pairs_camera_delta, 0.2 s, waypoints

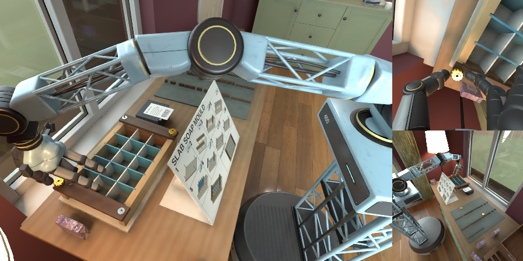R -421 151 669, -6 69 72, 100 2 6, 35, tips 0 -30 176, 30 125 157, 0 28 178, -30 125 156. Base. Camera 726, 6 -69 -72

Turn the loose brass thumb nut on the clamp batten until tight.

position x=-1 y=+1 z=-1 rotation rx=-0.6 ry=+7.3 rz=+7.5 grip=-10 thumb thumb_x=+0 thumb_y=+5 thumb_z=+0 index index_x=+0 index_y=+0 index_z=+0 middle middle_x=+0 middle_y=-6 middle_z=+0 ring ring_x=+0 ring_y=+0 ring_z=+0 | base forward=+0 left=+0 turn_left=+0.0
